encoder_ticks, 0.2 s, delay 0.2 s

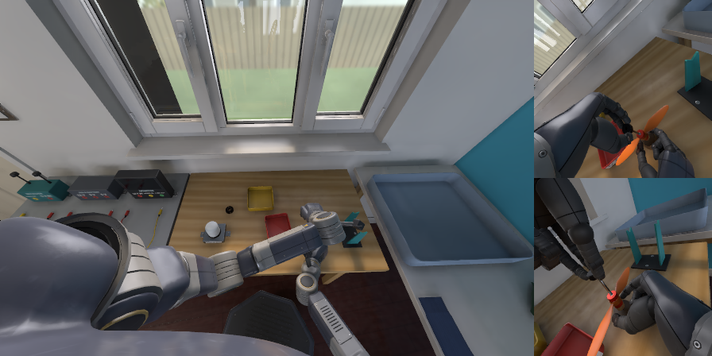R joints -29 -13 -11 74 95 44 -5, 433 -75 41, 72 45 -53, 53 -85 0, 19, tips 15 23 125, 15 70 126, 7 43 74, -10 40 66, -22 40 59. L joints -33 24 -22 79 -25 -88 68, 445 -69 137, -1 0 -100, -97 -26 1, 13, tips 15 -29 125, 23 -57 125, 6 -56 126, -10 -43 56, -22 -42 51. Torso joints 690. Base. Camera 106 20 786, 61 17 -78, 27 -96 0
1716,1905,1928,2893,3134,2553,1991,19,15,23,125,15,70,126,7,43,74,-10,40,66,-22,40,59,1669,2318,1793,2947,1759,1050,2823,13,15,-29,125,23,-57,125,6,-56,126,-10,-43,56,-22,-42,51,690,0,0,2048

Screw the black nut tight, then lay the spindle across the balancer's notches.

1716,1905,1928,2892,3134,2553,1991,19,15,23,125,15,70,125,7,43,74,-10,40,65,-21,40,59,1668,2306,1791,2921,1754,1082,2842,0,16,-48,119,22,-49,122,6,-47,121,-10,-43,56,-22,-42,51,690,0,0,2048
